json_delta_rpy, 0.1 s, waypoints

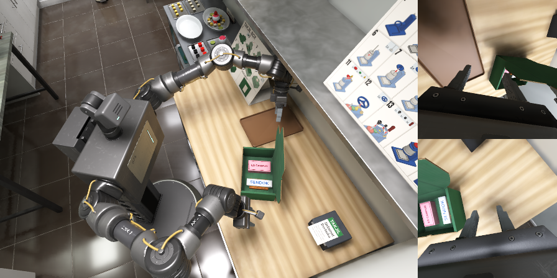R 600 -142 157, 40 10 -91, 11 -99 -7, 41. L 660 368 177, 4 -42 -91, 9 -90 43, 71. Base. Camera 582 -426 1183, -19 51 -84, 97 22 -9

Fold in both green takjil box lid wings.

{"right": {"position": {"x": 81.0, "y": 2.0, "z": 11.9}, "rotation": {"roll": 13.4, "pitch": 16.6, "yaw": 5.7}, "grip": 0.65}, "left": {"position": {"x": 1.1, "y": -1.0, "z": -0.5}, "rotation": {"roll": 0.0, "pitch": 0.1, "yaw": 0.0}}, "base": {"forward": 0.0, "left": 0.0, "turn_left": 0.1}}
